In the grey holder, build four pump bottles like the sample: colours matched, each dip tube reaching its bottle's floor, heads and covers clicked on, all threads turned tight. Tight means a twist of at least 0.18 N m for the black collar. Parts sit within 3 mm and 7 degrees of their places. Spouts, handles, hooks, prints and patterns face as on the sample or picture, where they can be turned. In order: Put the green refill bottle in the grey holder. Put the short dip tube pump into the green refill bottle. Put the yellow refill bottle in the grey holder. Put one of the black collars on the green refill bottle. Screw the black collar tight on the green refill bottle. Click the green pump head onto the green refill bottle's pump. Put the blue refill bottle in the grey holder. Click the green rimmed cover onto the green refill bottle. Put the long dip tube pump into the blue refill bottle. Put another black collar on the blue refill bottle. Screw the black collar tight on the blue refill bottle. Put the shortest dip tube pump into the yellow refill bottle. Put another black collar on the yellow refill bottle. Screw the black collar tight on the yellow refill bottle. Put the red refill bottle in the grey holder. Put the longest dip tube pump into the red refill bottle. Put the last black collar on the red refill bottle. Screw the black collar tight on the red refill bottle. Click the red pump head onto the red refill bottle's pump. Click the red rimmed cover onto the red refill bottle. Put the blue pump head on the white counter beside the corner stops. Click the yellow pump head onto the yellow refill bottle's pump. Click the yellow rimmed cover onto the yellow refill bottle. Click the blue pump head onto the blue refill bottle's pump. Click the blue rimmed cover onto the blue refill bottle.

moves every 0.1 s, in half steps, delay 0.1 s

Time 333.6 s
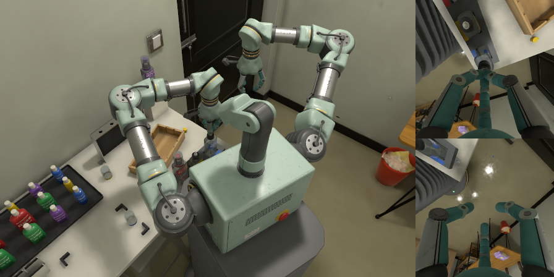C550 R535700486501600500561500580046t500469646i527516646m473516647e603646470 L498721449500600501417500556000t500505647i506496646m494496646e436656416

Lt500502500i502499500m498499500
L498496496t500504500i503498500m497498500
L500484496t500505500i504497500m496498500
L500472496t500513500i511494500m491495500
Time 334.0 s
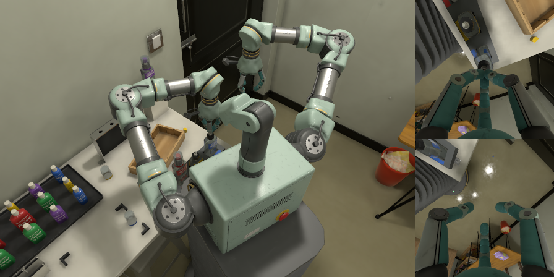C550 R535700486501600500561500580046t500469646i527516646m473516647e603646470 L498721449500600501417500556001t500507647i507496646m492495647e436656416

L500470496t500514499i512494500m489494500
hold
L498492496i505498501
Lt500501500m498499500
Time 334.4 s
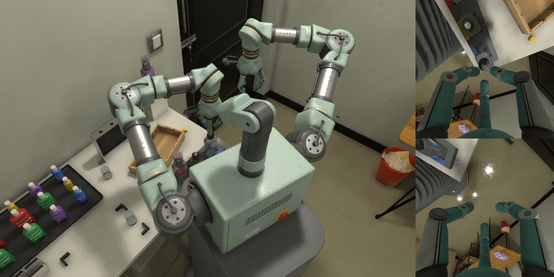C550 R535700486501600500561500580046t500469646i527516646m473516647e603646470 L498718449500600501417500556023t500520647i516490646m484490647e436654415

hold
hold
L498482496t500504500i503498500m497499500
L498466496t500505500i504497500m496498500
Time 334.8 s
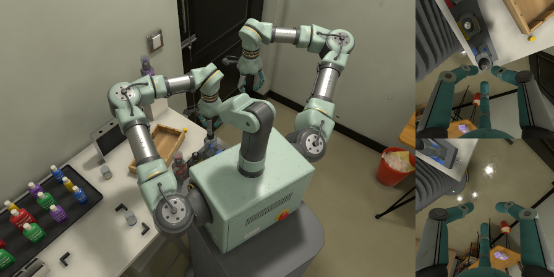C550 R535700486501600500561500580046t500469646i527516646m473516647e603646470 L498717449500600501417500556029t500522646i520489647m481488647e436654415

L499454498m496498500
L501456497
L501468497
hold
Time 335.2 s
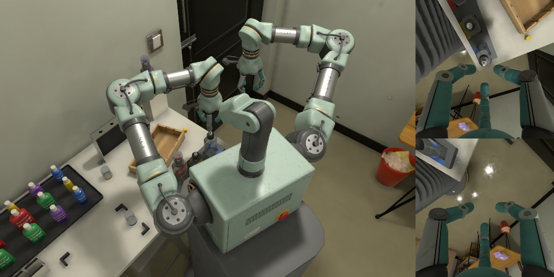C550 R535700486501600500561500580046t500469646i527516646m473516647e603646470 L498710449500600501417500556038t500527646i523486647m477486647e437649414

hold
hold
hold
B501496500
B503490500
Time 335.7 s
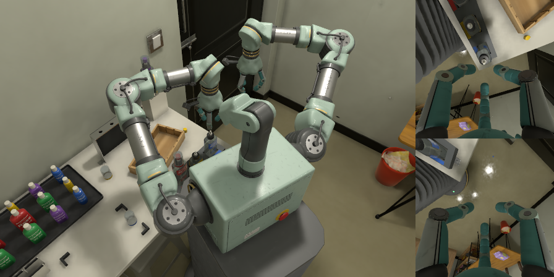C550 R535700486501600500561500580046t500469646i527516646m473516647e603646470 L498709449500600501417500556039t500527646i524486647m476486647e437648414

L501498497 B506481500
B508474500
B510466500
B512459499
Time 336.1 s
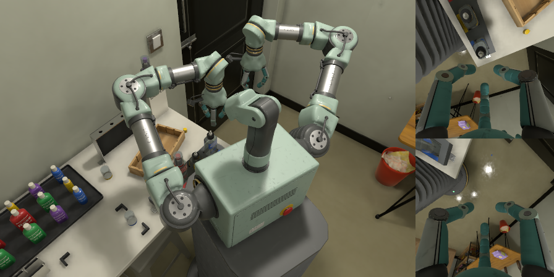C550 R539700490501600500561499580046t500469646i527516646m473516647e608646475 L502709453501600501417500556039t500527646i524486647m476486647e441648419

B514453499
B515448500
B516444500
B517440500
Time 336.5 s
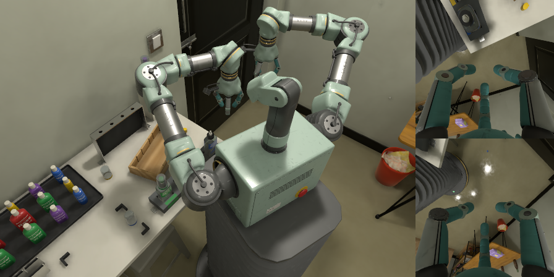C550 R552700505501600500561500579046t500469646i527516646m473516647e621646489 L515709468500600501417500556039t500527646i524486647m476486647e454648433

B519437499
B519436499
B519435499
B519436500
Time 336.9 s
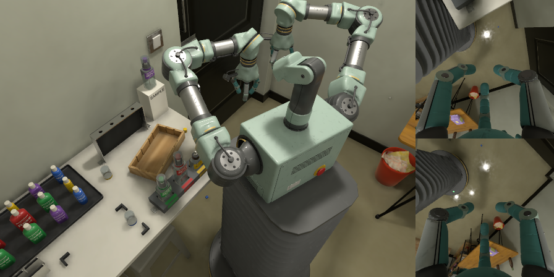C550 R573700527501600500561500579046t500469646i527516646m473516647e638646508 L536709490500600501417500556039t500527646i524486647m476486647e472648452

B519437500
B518439499
B517442499
B516447500
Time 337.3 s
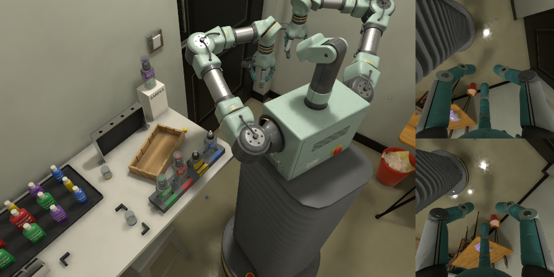C550 R591700546501600500561500579046t500469646i527516646m473516647e656646527 L554709509500600501417500556039t500527646i524486647m476486647e490648471

B514452500
B512458500
B510464500
B508472500
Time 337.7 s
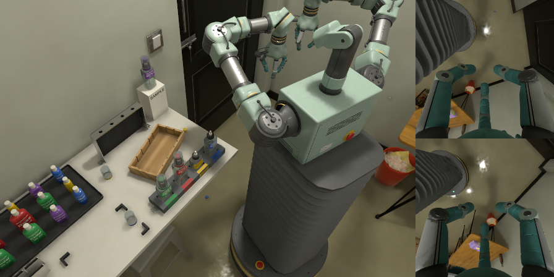C550 R603700559501600500561500579046t500469646i527516646m473516647e671646542 L566709522500600500417500556039t500527646i524486647m476486647e504648487

B506479499
B504487499
hold
B504500494
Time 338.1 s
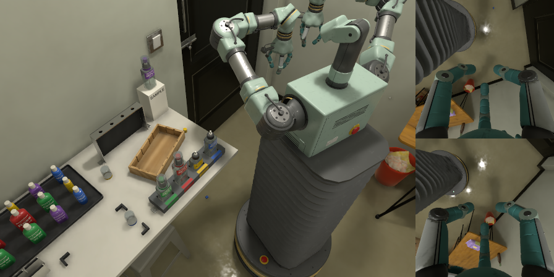C550 R610700566501600500561500579046t500469646i527516646m473516647e677646549 L573709529500600500417500556039t500527646i524486647m476486647e510648494

B509502484
B517501472
L502500504498500501500 B523501462
B530501451
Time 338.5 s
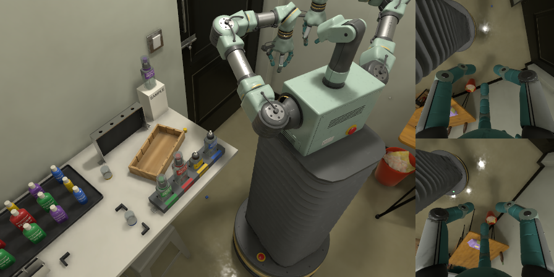C550 R613699567501600500564499577046t500469646i527516646m473516647e680646549 L574709531500600501420500559039t500527646i524486647m476486647e511648500

B535501441
L499498498 B540500433
B544500427
B547501421
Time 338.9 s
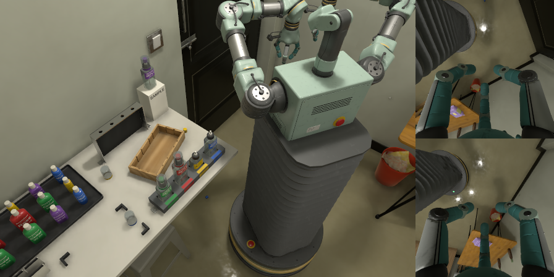C550 R627700576501600499575500566046t500469646i527516646m473516647e690646547 L583709547500600500430500571039t500527646i524486647m476486647e517648525

B549501417
B550500415
B551500414
B551500414
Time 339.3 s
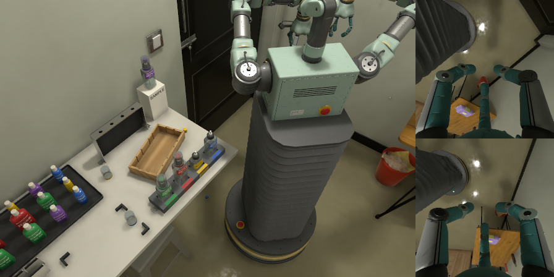C550 R651700584501600499590500544046t500469646i527516646m473516647e704646541 L602709567500600500450500587039t500527646i524486647m476486647e530648559

B549500417
B547500421
B543501427
B539501433
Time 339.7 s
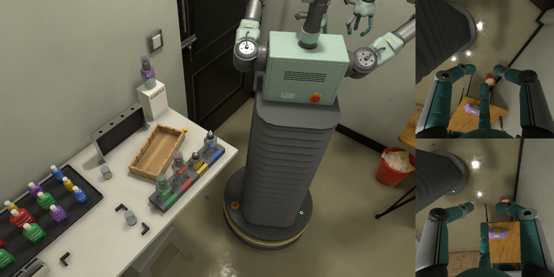C550 R675700586500600499597500523046t500469646i527516646m473516647e716646531 L623709581500600500471500596039t500527646i524486647m476486647e551648589

B534501442
B529501451
B523501461
B517501472
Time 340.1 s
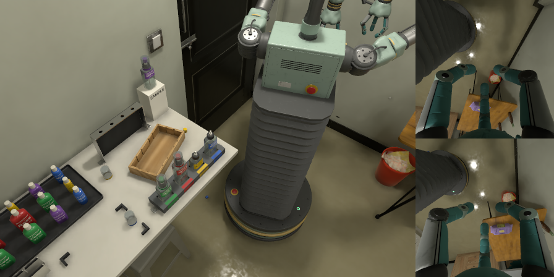C550 R691700584500600499600500507046t500469646i527516646m473516647e723646522 L639709587500600500487500599039t500527646i524486647m476486647e570648608

B510500484
hold
hold
hold
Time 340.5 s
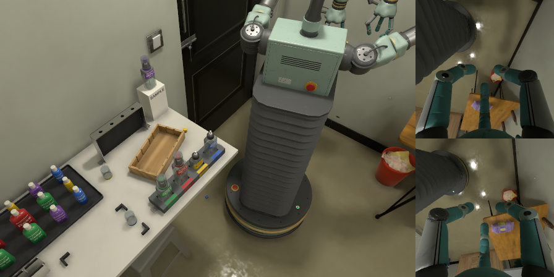C550 R695700583500600499600500503046t500469646i527516646m473516647e726646520 L643709589500600500491500600039t500527646i524486647m476486647e577648614

hold
hold
hold
hold
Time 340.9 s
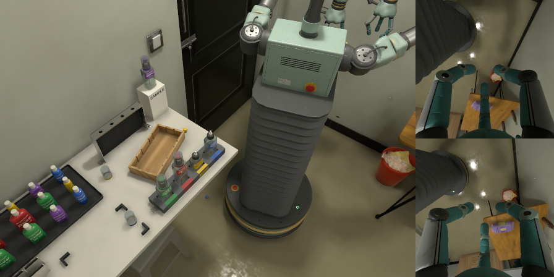C550 R695700582500600499600500503046t500469646i527516646m473516647e725646520 L643709588500600500491500600039t500527646i524486647m476486647e577648613

hold
hold
L491522499500502500500
L487554505498504501500
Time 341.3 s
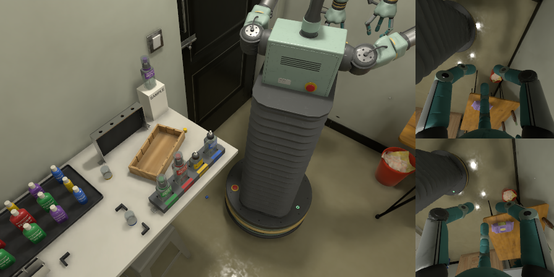C550 R695700583500600499600500503046t500469646i527516646m473516647e725646520 L643709588500600500491500600039t500527646i524486647m476486647e577648613

L480596510497506503500
L476622514497508503500
L468642516497510503500
R497498499 L462650518497512503500
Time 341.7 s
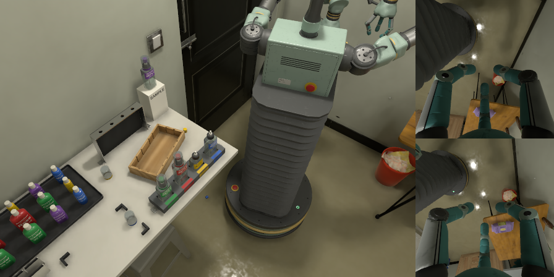C550 R695700583500600499600500503046t500469646i527516646m473516647e725646520 L640726590498600499495501600039t500527646i524486647m476486647e576657617

L456650518497514503500
L451650518497514503500
L447648520497514503500
L446648520495512504500
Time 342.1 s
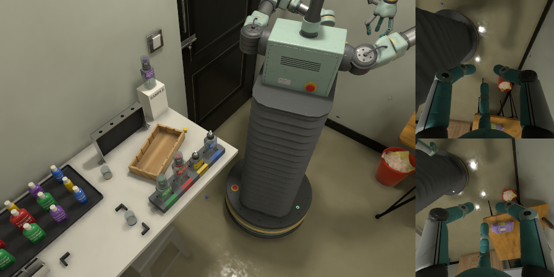C550 R695700583500600499600500503046t500469646i527516646m473516647e725646520 L632753594496600497503504600039t500527646i524486647m476486647e573675621

L440646523495512504500
L437644520495514504500
L430642520496516502500
L426638520496516502500
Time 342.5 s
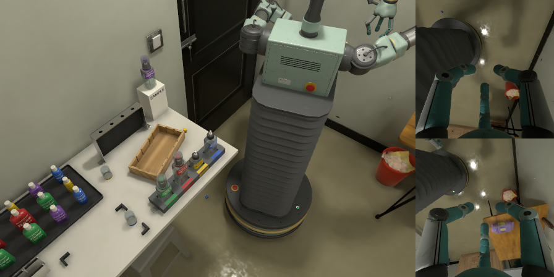C550 R695700583500600499600500503046t500469646i527516646m473516647e725646520 L622780597492600494511507599039t500527646i524486647m476486647e566692622

L419636518494514502500
L414632516495514504500
L409630516495516504500
L406626513495516504500
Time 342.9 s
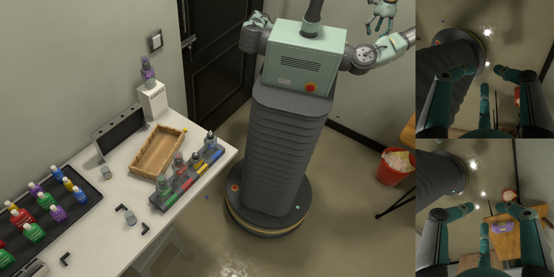C550 R695700583500600499600500503046t500469646i527516646m473516647e725646520 L608804601490599491520511597039t500527646i524486647m476486647e557707620

L398622510493518505500
L394618505493518503500
L388612501493518503500
L384608496493518503500
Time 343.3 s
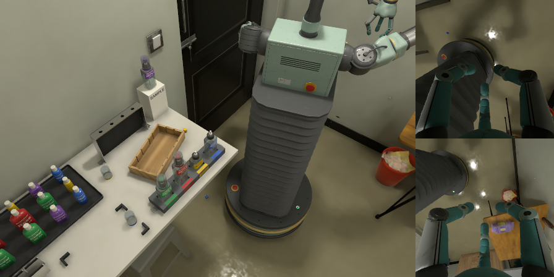C550 R695700583500600499600500503046t500469646i527516646m473516647e725646520 L591826603486598488530516594039t500527646i524486647m476486647e548720616

L378602488493518503500
L373596481493518503500
L371588471493518503500
L370582463493520503500e438552454
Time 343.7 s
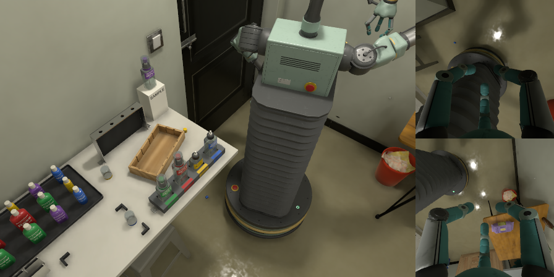C550 R695700583500600499600500503046t500469646i527516646m473516647e725646520 L569845600482597485540521589039t500527646i524486647m476486647e538730610

L367574451491520504500
L365566441491520504500
L370556431491518504500
L371550419490518502500e433534448
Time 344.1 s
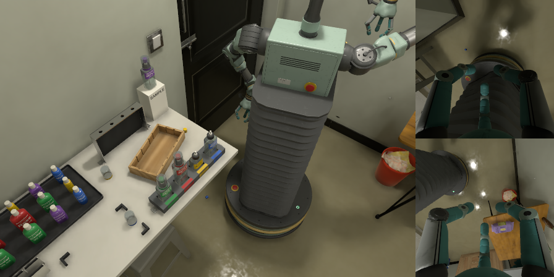C550 R695700583500600499600500503046t500469646i527516646m473516647e725646520 L546858592478596482550527582039t500527646i524486647m476486647e527739603

L377542408490518502500e430532445
L380534398490518502500e434528445
L388526391492518501500
L393520382492516501500
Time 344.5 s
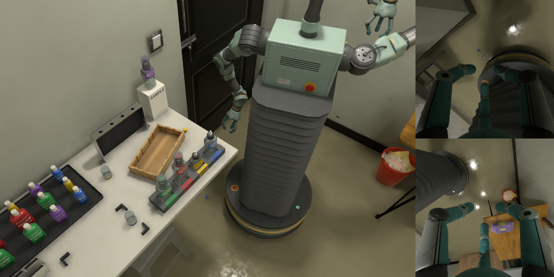C550 R695700583500600499600500503046t500469646i527516646m473516647e725646520 L524866576474594478558533575039t500527646i524486647m476486647e515744593

L400514375492516501500
L407510370490514502500
L414504365491514504500
L421502362492514501500e464518439
